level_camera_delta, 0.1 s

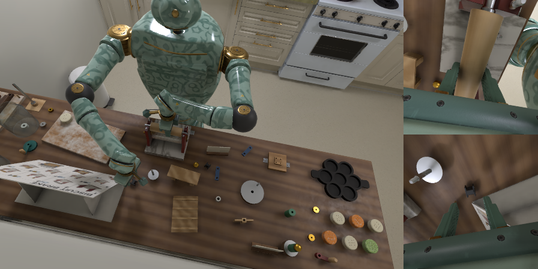R -228 924 293, -7 100 3, -39 0 -92, 44. L -80 877 504, 0 100 0, 18 0 98, 39. Base. Camera 1014, 7 87 48, 100 -8 0

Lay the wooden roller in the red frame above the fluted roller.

R500500500 L500513499500500501490 B500500500
